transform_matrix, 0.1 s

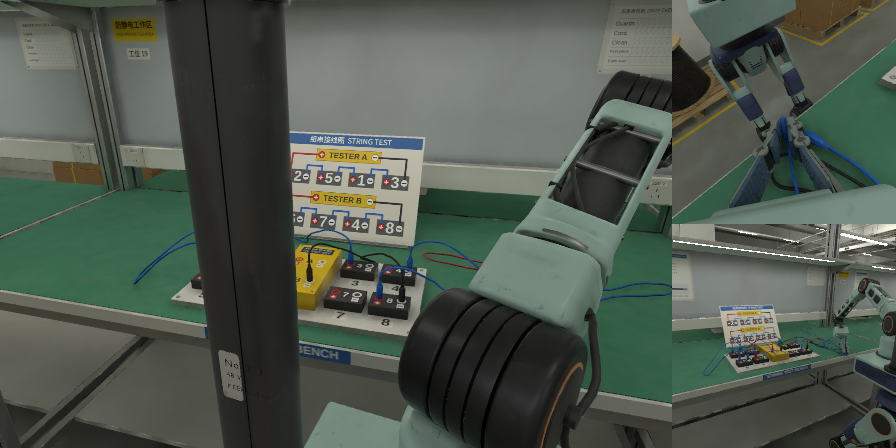R 399 -67 872, -71 27 -65, 36 93 0, 12. Base. Camera -262 10 1357, 86 35 -37, 37 -93 -1
matrix: -0.604 0.357 -0.712 0.399 0.231 0.934 0.272 -0.067 0.763 0.000 -0.647 0.872; gripper: 0.012
base: 0.000 0.000 0.000

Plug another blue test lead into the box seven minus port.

matrix: -0.607 0.356 -0.710 0.399 0.234 0.934 0.269 -0.068 0.759 -0.003 -0.651 0.874; gripper: 0.000
